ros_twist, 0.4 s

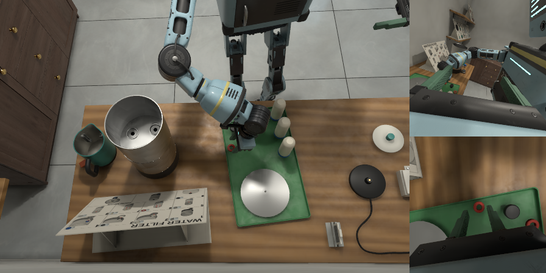R 487 -220 50, -1 -33 -94, -100 3 0, 41. L 324 181 470, -7 -99 -9, -99 6 12, 110. Base. Camera 869 -331 1148, -37 1 -93, 18 98 -6

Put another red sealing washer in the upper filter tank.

right_twist: {linear: {x: -0.005, y: -0.023, z: -0.050}, angular: {x: 0.00, y: 0.00, z: 0.00}}
right_gripper: {position: 0.041}
left_twist: {linear: {x: 0.000, y: 0.000, z: 0.000}, angular: {x: 0.00, y: 0.00, z: 0.00}}
left_gripper: {position: 0.110}
cmd_vel: {linear: {x: 0.000, y: 0.000}, angular: {z: 0.000}}
